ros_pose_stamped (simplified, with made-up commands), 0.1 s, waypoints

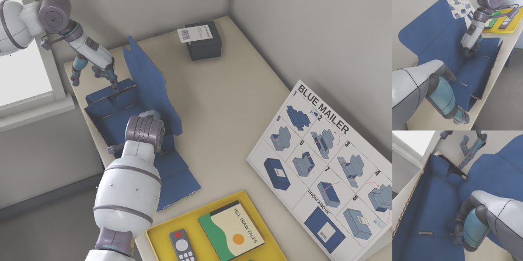R 724 37 35, 23 -4 -97, 49 87 8, 0, tips 23 40 132, 29 58 133, 9 57 78. L 664 273 130, -16 5 -99, -73 67 16, 70, tips 21 2 153, 22 -122 155, 8 -54 93. Base. Camera 300 -715 1141, 38 50 -77, 80 -61 0
right_pose: {position: {x: 0.7241, y: 0.0370, z: 0.0347}, orientation: {x: 0.259, y: 0.959, z: 0.008, w: 0.118}}
right_gripper: {position: 0.0000}
right_thumb: {thumb_x: 0.0226, thumb_y: 0.0400, thumb_z: 0.1318}
right_index: {index_x: 0.0293, index_y: 0.0582, index_z: 0.1329}
right_middle: {middle_x: 0.0088, middle_y: 0.0566, middle_z: 0.0779}
left_pose: {position: {x: 0.6635, y: 0.2729, z: 0.1303}, orientation: {x: 0.404, y: -0.911, z: -0.057, w: 0.064}}
left_gripper: {position: 0.0702}
left_thumb: {thumb_x: 0.0213, thumb_y: 0.0023, thumb_z: 0.1533}
left_index: {index_x: 0.0216, index_y: -0.1221, index_z: 0.1545}
left_middle: {middle_x: 0.0084, middle_y: -0.0545, middle_z: 0.0927}
base: {forward: 0.0000, left: 0.0000, turn_left: 0.000}

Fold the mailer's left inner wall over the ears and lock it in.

right_pose: {position: {x: 0.7247, y: 0.0359, z: 0.0288}, orientation: {x: 0.262, y: 0.958, z: 0.006, w: 0.120}}
right_thumb: {thumb_x: 0.0267, thumb_y: 0.0544, thumb_z: 0.1261}
right_index: {index_x: 0.0312, index_y: 0.0464, index_z: 0.1242}
right_middle: {middle_x: 0.0087, middle_y: 0.0562, middle_z: 0.0789}
left_pose: {position: {x: 0.6553, y: 0.2754, z: 0.1325}, orientation: {x: 0.511, y: -0.856, z: -0.020, w: 0.080}}
left_gripper: {position: 0.0695}
left_thumb: {thumb_x: 0.0214, thumb_y: 0.0013, thumb_z: 0.1532}
left_index: {index_x: 0.0215, index_y: -0.1189, index_z: 0.1545}
left_middle: {middle_x: 0.0084, middle_y: -0.0544, middle_z: 0.0922}
base: {forward: 0.0000, left: 0.0001, turn_left: 0.001}
